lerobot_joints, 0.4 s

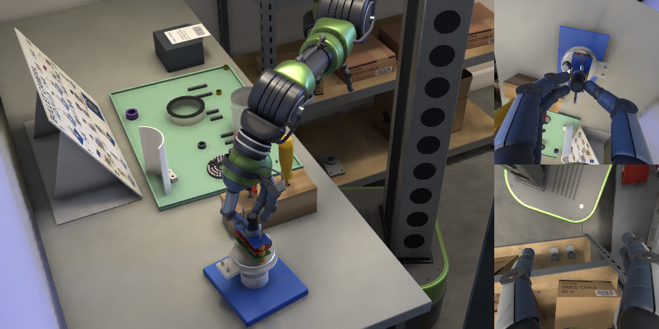R joints 20 -11 38 -22 -58 -30, 116 -246 656, 6 15 -99, 91 40 12, 126, tips 0 -75 146, 12 74 147, -12 74 147. L joints 66 22 78 18 -67 150, 340 730 1040, -3 -4 -100, 79 61 -5, 20, tips 0 19 146, 12 -18 147, -12 -17 147. Torso joints 839. Base. Camera 298 1639 1902, 4 -77 -63, -100 -1 -4
{"right_j1.pos": 20.2, "right_j2.pos": -10.5, "right_j3.pos": 37.7, "right_j4.pos": -21.9, "right_j5.pos": -58.0, "right_j6.pos": -30.0, "right_grip.pos": 100, "right_thumb_x.pos": 0.0, "right_thumb_y.pos": -74.9, "right_thumb_z.pos": 145.6, "right_index_x.pos": 11.5, "right_index_y.pos": 73.7, "right_index_z.pos": 146.7, "right_middle_x.pos": -11.5, "right_middle_y.pos": 73.7, "right_middle_z.pos": 146.7, "left_j1.pos": 66.0, "left_j2.pos": 21.6, "left_j3.pos": 78.2, "left_j4.pos": 18.4, "left_j5.pos": -67.2, "left_j6.pos": 149.7, "left_grip.pos": 16, "left_thumb_x.pos": 0.0, "left_thumb_y.pos": 19.3, "left_thumb_z.pos": 145.7, "left_index_x.pos": 11.5, "left_index_y.pos": -17.8, "left_index_z.pos": 147.1, "left_middle_x.pos": -11.5, "left_middle_y.pos": -16.9, "left_middle_z.pos": 146.7, "t1.pos": 838.7, "forward.pos": 0.0, "left.pos": 0.0, "turn_left.pos": 0.0}

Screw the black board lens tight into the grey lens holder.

{"right_j1.pos": 19.9, "right_j2.pos": -10.6, "right_j3.pos": 37.8, "right_j4.pos": -21.8, "right_j5.pos": -58.1, "right_j6.pos": -29.9, "right_grip.pos": 100, "right_thumb_x.pos": 0.0, "right_thumb_y.pos": -74.8, "right_thumb_z.pos": 145.6, "right_index_x.pos": 11.5, "right_index_y.pos": 73.6, "right_index_z.pos": 146.8, "right_middle_x.pos": -11.5, "right_middle_y.pos": 73.6, "right_middle_z.pos": 146.8, "left_j1.pos": 66.9, "left_j2.pos": 22.2, "left_j3.pos": 77.2, "left_j4.pos": 24.4, "left_j5.pos": -69.6, "left_j6.pos": 139.0, "left_grip.pos": 8, "left_thumb_x.pos": 0.0, "left_thumb_y.pos": 14.4, "left_thumb_z.pos": 144.8, "left_index_x.pos": 11.5, "left_index_y.pos": -13.3, "left_index_z.pos": 146.2, "left_middle_x.pos": -11.5, "left_middle_y.pos": -11.7, "left_middle_z.pos": 146.2, "t1.pos": 838.7, "forward.pos": 0.1, "left.pos": 0.1, "turn_left.pos": 0.0}
